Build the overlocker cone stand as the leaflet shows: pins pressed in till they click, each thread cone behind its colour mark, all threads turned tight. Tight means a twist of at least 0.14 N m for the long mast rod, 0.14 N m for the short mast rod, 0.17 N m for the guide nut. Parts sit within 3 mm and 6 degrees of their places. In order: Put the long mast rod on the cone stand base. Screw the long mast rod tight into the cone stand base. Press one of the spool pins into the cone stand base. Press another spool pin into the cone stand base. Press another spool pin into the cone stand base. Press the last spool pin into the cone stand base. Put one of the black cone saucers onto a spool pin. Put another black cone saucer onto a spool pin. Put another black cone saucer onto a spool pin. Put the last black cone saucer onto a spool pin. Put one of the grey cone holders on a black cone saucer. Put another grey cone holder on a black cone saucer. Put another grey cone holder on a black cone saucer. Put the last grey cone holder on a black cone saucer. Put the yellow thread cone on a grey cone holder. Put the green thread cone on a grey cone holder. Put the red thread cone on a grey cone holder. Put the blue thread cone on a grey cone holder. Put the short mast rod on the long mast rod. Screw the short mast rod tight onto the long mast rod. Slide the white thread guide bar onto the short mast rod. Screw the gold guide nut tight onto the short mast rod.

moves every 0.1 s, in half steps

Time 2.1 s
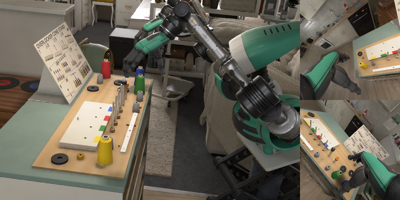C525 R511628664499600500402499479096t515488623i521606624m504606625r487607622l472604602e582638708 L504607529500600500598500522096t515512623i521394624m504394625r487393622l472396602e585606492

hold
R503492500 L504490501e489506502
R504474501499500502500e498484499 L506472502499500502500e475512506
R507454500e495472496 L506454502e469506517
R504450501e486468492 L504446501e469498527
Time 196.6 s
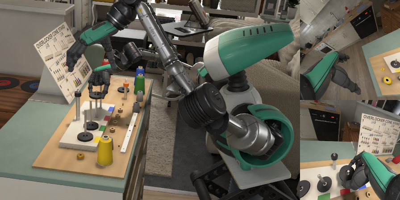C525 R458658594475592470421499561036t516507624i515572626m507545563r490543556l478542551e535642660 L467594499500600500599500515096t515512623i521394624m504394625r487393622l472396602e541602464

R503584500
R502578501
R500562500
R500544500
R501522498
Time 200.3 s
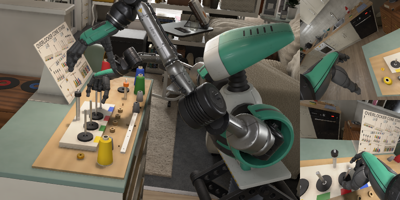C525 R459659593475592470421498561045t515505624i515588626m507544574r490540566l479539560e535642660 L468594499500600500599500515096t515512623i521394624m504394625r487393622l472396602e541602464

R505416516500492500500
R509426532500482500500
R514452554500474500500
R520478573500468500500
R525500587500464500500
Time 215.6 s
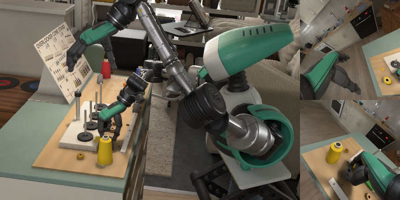C525 R477678543503599486404499471009t515529624i515563625m506544572r490540563l479539557e517648639 L468594499500600500599500515096t515512623i521394624m504394625r487393622l472396602e541603464

R500484500500502500500t501515496i502487496m500500497r500500497l501500497
R500456500500504500500m500500497
R499432502500506500500m500500497r500500497e492466491
R496420502500506500500m500500497r500500497l500500498
R489414504500508500500
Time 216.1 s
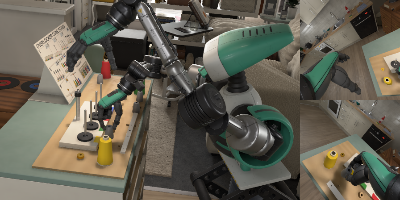C525 R476663543503599486403499475009t515530624i515563625m506544567r490540559l479539554e515643637 L468594499500600500599500515096t515512623i521394624m504394625r487393622l472396602e541603464

R481412505500508500500t502514496m500500497r500501498l500501498
R467414510500508500500
R452416516500508500500m500500497r500501498l500501499
R439424521500510503500e495462481
R429436524500510503500e497464480
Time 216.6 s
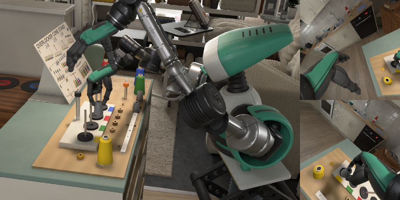C525 R465642547501599486401498483009t515530624i515563625m506544563r491541557l479541552e513633632 L468594499500600500599500515096t515512623i521394624m504394625r487393622l472396602e541603464

R433460522499510502500m500501499r499501499l500501499
R447486517499508502500
R469510511500506500500
Rr500502499
hold
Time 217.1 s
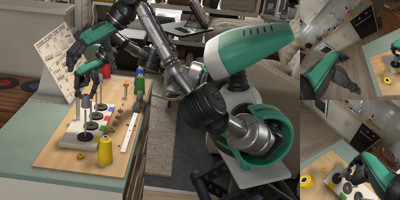C525 R455640550501599485401499488009t515530624i515563625m506545563r490543556l478542551e513631629 L467594499500600500599500515096t515512623i521394624m504394625r487393622l472396602e541602464

R500498500500500503500
hold
hold
R500514500
R497528500
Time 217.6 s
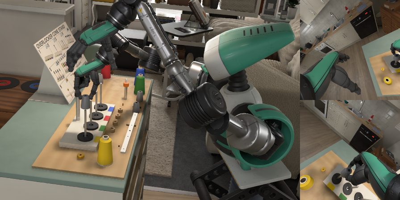C525 R455642550500599486401498488009t515530624i515563625m506545563r490543555l478542551e513631630 L468594499500600500599500515096t515512623i521394624m504394625r487393622l472396602e541602464

R498540499
R500548500
R502566501
R502578501
R500582500t503514496e507532518
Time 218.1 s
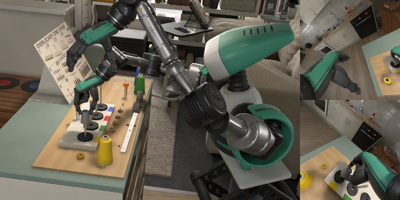C525 R454658551500599486401498488009t515530624i515563625m506545563r490543555l478542551e514639633 L468594499500600500599500515096t515512623i521394624m504394625r487393622l472396602e541602464

R500578500e506526515
R500562500
R501542498
R502520501
R502506501
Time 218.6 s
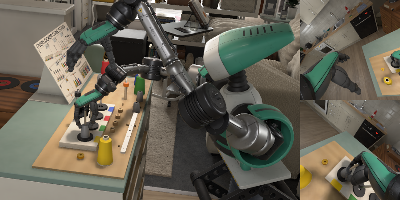C525 R454670551499599486401498488009t516530624i515563625m506545563r490543555l478542551e515644636 L468594499500600500599500515096t515512623i521394624m504394625r487393622l472396602e541602464

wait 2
R500500500t501507498i501493498
Rt500501500i500499500
Rt500499500i500501500
Rt500499500i500502500
Rt500498500i500502500
Rt500497500i500503500
Rt500495500i500505500m500499504r500498504l500500502
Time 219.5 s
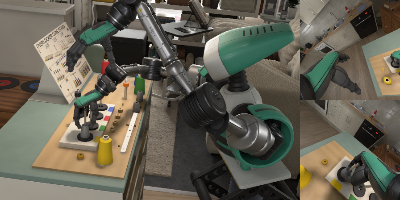C525 R454670550500599486401498488015t516526624i515567626m506545563r490543556l478542551e515644636 L467594499500600500599500515096t515512623i521394624m504394625r487393622l472396602e541602464

Rm500499506r500499503l500499503
Rm500500506r500498507l501498506
Rm500500506r500499504
Rm500500505l500500503
Rm500500502r500500502l500500502
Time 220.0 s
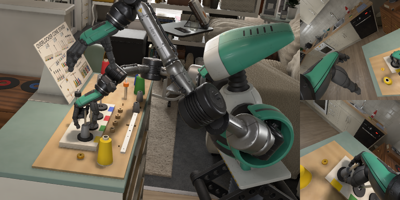C525 R454670550500599486401498488020t516522624i515571626m507544572r490541563l478540557e515644636 L468594499500600500599500515096t515512623i521394624m504394625r487393622l472396602e541602464

Rm500500502
Rr500500502l501499502
Rr500500502
R500482500i500501500m500500501
R500450500
R500420500r500499501
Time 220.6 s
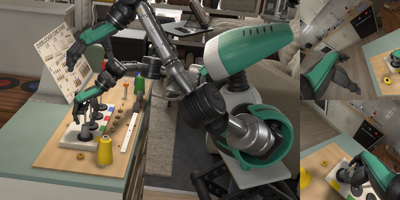C525 R454663551499599486401498488020t516522624i515572626m507544574r490541565l479539559e514643635 L467594499500600500599500515096t515512623i521394624m504394625r487393622l472396602e541602464

R501406498
R502406504500504500500e493454482
R502408514501514498500e497450485
R501420536501522498500
R498438562500528500500
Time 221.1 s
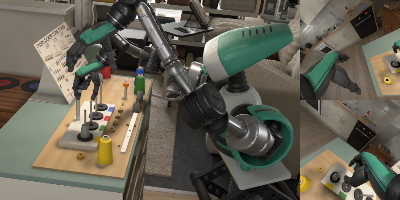C525 R454641555499599486400499499020t516522624i515572626m507544574r490540566l479539559e513632632 L467594499500600500599500515096t515512623i521394624m504394625r487393622l472396602e541603464

R499464587500532500500
R498488604500532500500
R500506613500532500500e536506562
R498518614501530498500e540510566
R500522613501528498500e543514563 Le503498500
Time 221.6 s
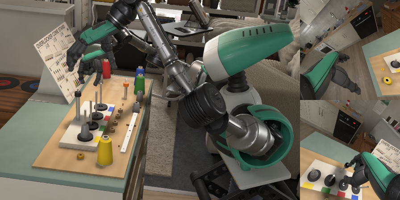C525 R454641583495599486404499527020t516522624i515572626m507544574r490540566l479539559e521632645 L468594499500600500599500515096t515512623i521394624m504394625r487393622l472396602e541603464

R498528612501526498500e545520560
R498522612500524500500e549514555
R500528613501526498500e550516550
R498524614500526500500
R500526613500526500500
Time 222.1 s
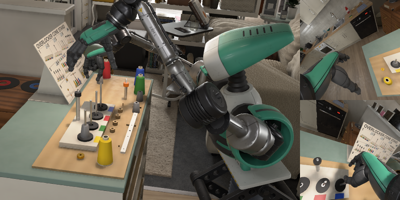C525 R453647613492599487413499549020t516522624i515572626m507544574r490540566l479539559e534636659 L468594499499600500599500515096t515512623i521394624m504394625r487393622l472396602e542602464

R498526612501526498500
R498524612501526498500
R498526612500526500500
R500526613502526501500
R500526613502526501500
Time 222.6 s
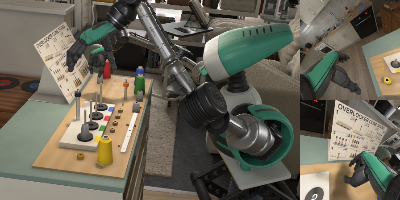C525 R453654643489599490426499568020t516522624i515572626m507544574r490540566l479539559e546639667 L468594499500600500599500515096t515512623i521394624m504394625r487393622l472396602e542602464

R498524612500526500500
R498524612500526500500
R498526612501526498500
R500526613501526498500
R498526612502526501500
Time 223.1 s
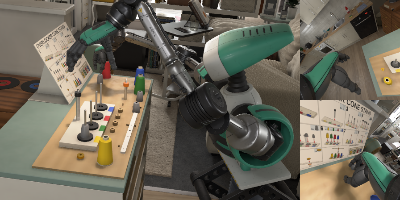C525 R453661672488599492444500583020t516522624i515572626m507544574r490540566l479539559e552640670 L468594499500600500599500515096t515512623i521394624m504394625r487393622l472396602e542602464

R498528604502526501500
R499532597502528501500
R499536577500524500500
R500540553502518501500e500498500
R500532530502510501500
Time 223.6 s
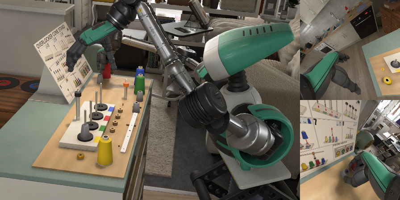C525 R452671692487599494461500592020t516522624i515572626m507544574r490540566l479539559e552641671 L467594499500600500599500515096t515512623i521394624m504394625r487393622l472396602e542602464

R500514513
R502506501
hold
hold
hold
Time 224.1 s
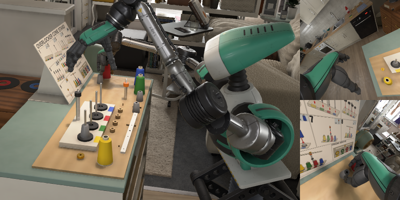C525 R452672693486599495462500593020t516522624i515572626m507544574r490540566l479539559e553641671 L467594499500600500599500515096t515512623i521394624m504394625r487393622l472396602e542602463

R502510501
R502524501500502500500
R502530501
R500524500
R500514500
